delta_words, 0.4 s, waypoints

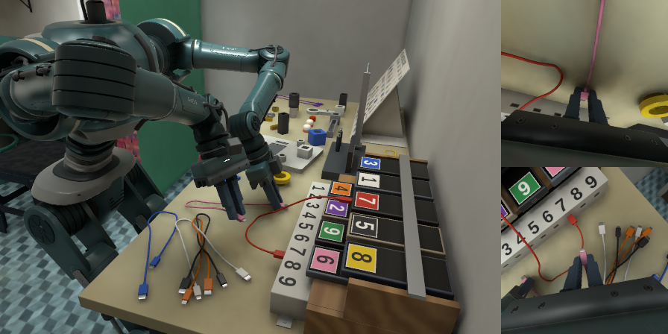R -26 415 625, 31 90 -30, -68 0 -73, 11. L 69 485 776, 39 92 -9, 21 0 98, 15. Base. Camera 503, 0 45 89, 100 -1 0

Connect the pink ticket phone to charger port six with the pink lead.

R right 3 up 61 near 38 ccw 2 close 11 L right 4 up 42 near 31 cw 8 close 15
